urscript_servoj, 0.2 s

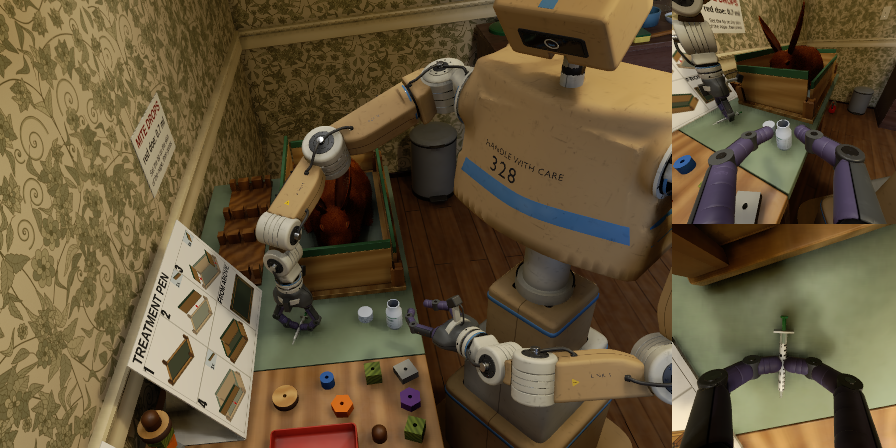R joints 74 26 -106 47 -63 4 -10, 465 -343 1, 0 0 -100, -58 82 0, 1, tips 0 -10 130, 0 7 131. L joints 33 14 -53 82 -53 10 112, 304 -94 139, -14 -96 -26, -99 14 0, 24, tips 0 20 146, 0 -20 146. Torso joints 568. Base. Camera 850 468 984, -44 -66 -61, -78 62 -12
servoj([1.2949, 0.4454, -1.8479, 0.8279, -1.0953, 0.0667, -0.1792]) # right
rq_move(253) # right
set_thumb([0.000, -0.010, 0.130]) # right
set_index([0.000, 0.007, 0.131]) # right
servoj([0.5723, 0.2486, -0.9185, 1.4290, -0.9281, 0.1793, 1.9506]) # left
rq_move(207) # left
set_thumb([0.000, 0.020, 0.146]) # left
set_index([0.000, -0.020, 0.146]) # left
set_torso([0.568])
set_base([0.000, 0.000, 0.0000])

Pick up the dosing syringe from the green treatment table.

servoj([1.3023, 0.3896, -1.8639, 0.7390, -1.1036, 0.1065, -0.2009]) # right
rq_move(255) # right
set_thumb([0.000, -0.008, 0.129]) # right
set_index([0.000, 0.004, 0.127]) # right
rq_move(206) # left
set_thumb([0.000, 0.021, 0.146]) # left
set_index([0.000, -0.020, 0.147]) # left
